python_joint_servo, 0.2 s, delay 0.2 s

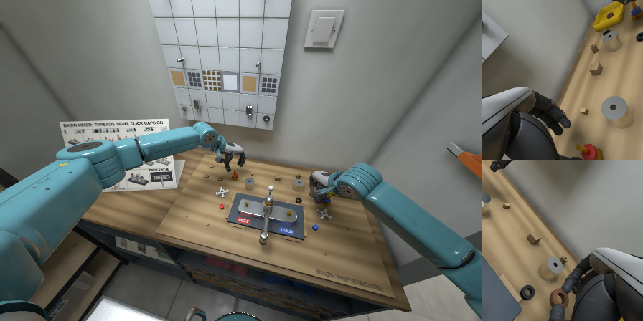R joints 53 34 -55 102 33 -74 42, 548 -150 91, -1 1 -100, 98 20 -1, 10, tips 17 29 107, 18 63 108, 6 45 63. L joints 78 35 -83 73 76 -45 1, 621 168 93, 0 0 -100, -79 61 0, 42, tips 15 -18 124, 24 -75 125, 6 -75 125. Torso joints 315. Base. Camera 146 20 577, 72 18 -67, 24 -97 0
right.servo_j([0.925, 0.599, -0.959, 1.772, 0.572, -1.287, 0.732])
right.gripper.move(0.010)
right.move_thumb(0.017, 0.029, 0.107)
right.move_index(0.018, 0.063, 0.108)
right.move_middle(0.006, 0.045, 0.063)
left.servo_j([1.369, 0.612, -1.455, 1.274, 1.333, -0.781, 0.010])
left.gripper.move(0.042)
left.move_thumb(0.015, -0.018, 0.124)
left.move_index(0.024, -0.075, 0.125)
left.move_middle(0.006, -0.075, 0.125)
torso.move(0.315)
base.move(0.000, 0.000, 0.000)

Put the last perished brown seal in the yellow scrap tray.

right.servo_j([0.945, 0.534, -0.916, 1.602, 0.438, -1.358, 0.912])
right.gripper.move(0.000)
right.move_thumb(0.017, 0.033, 0.104)
right.move_index(0.019, 0.057, 0.106)
right.move_middle(0.006, 0.044, 0.063)
left.servo_j([1.369, 0.612, -1.455, 1.273, 1.334, -0.781, 0.009])
